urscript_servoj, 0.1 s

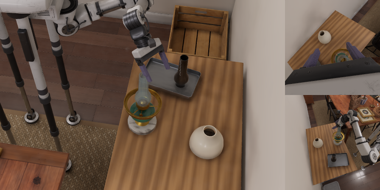R joints -24 101 60 113 98 85 -49, 667 -319 372, 47 -45 -76, -69 -72 1, 86. Torso joints 585. Camera 656 -1357 1595, -3 60 -80, 100 7 2
servoj([-0.4142, 1.7703, 1.0469, 1.9761, 1.7054, 1.4892, -0.8525])
rq_move(55)
set_torso([0.585])

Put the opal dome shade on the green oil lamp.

servoj([-0.4200, 1.6934, 1.1025, 1.9317, 1.8037, 1.4105, -0.7584])
